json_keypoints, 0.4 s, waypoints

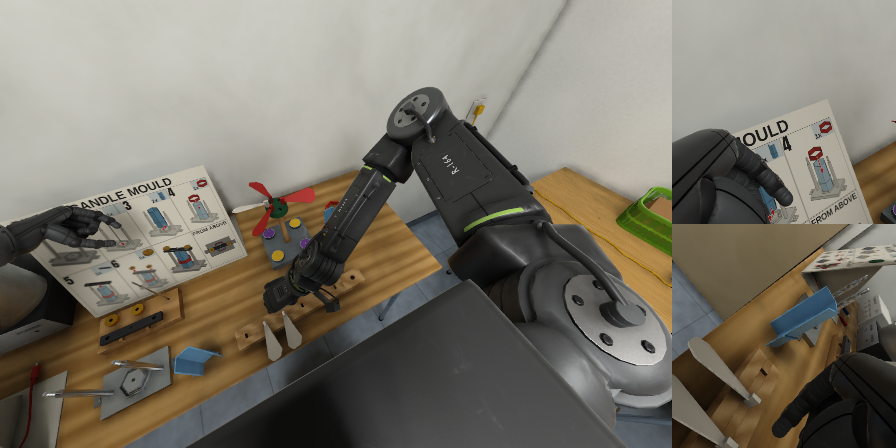R 323 3 100, 20 1 -98, 1 100 1, 8, tips 12 25 105, 13 54 105, 5 37 62, -9 33 55, -18 33 50. L 536 243 293, -6 -57 -82, -98 21 -7, 16, tips 13 -19 105, 13 -60 106, 5 -36 62, -9 -33 56, -18 -33 50. Base. Head -27 54. Camera 119 -32 656, 53 -27 -81, -46 -89 0
{"right": {"points": [299.5, 2.3, 217.7, 322.9, -10.7, 99.9, 323.3, 17.2, 100.2], "thumb": [12.3, 24.9, 104.8], "index": [12.9, 53.7, 105.5], "middle": [5.4, 36.9, 62.3], "ring": [-8.5, 33.3, 55.1], "little": [-18.1, 33.3, 49.9]}, "left": {"points": [543.4, 311.7, 391.0, 518.4, 247.0, 291.5, 553.7, 239.4, 294.1], "thumb": [13.1, -19.3, 104.7], "index": [12.8, -60.1, 105.6], "middle": [5.2, -36.3, 62.4], "ring": [-8.6, -33.4, 55.8], "little": [-18.4, -32.5, 50.4]}, "base": [0.0, 0.0, 0.000], "head": [-0.480, 0.935]}

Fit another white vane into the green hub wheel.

{"right": {"points": [292.3, 12.4, 198.2, 316.7, -0.2, 80.6, 315.6, 27.6, 80.6], "thumb": [12.4, 24.6, 104.9], "index": [12.1, 53.9, 105.5], "middle": [5.3, 36.8, 62.2], "little": [-17.4, 33.3, 49.2]}, "left": {"points": [543.5, 311.9, 391.1, 518.6, 247.2, 291.5, 553.8, 239.7, 294.1], "thumb": [13.7, -18.8, 104.7], "index": [12.4, -59.0, 105.6], "middle": [4.8, -36.2, 62.0], "ring": [-8.6, -33.4, 55.7], "little": [-18.2, -32.5, 50.5]}, "base": [0.0, 0.2, 0.000]}
